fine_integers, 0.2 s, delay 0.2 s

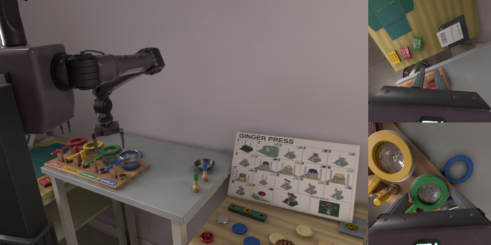R 371 -87 88, 0 -1 -100, 53 -85 1, 110. L 502 245 112, 0 0 -100, 68 -74 0, 24. Base. Camera -748 -776 636, 91 26 -33, 25 -97 -7
37125,-8719,8806,30109,8655,-92,10990,50204,24469,11214,-29277,-11383,77,2369,0,0,0

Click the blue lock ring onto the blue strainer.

39765,-10505,14435,30806,5923,-63,10990,50161,24484,11220,-29286,-11383,79,2369,7,2,2
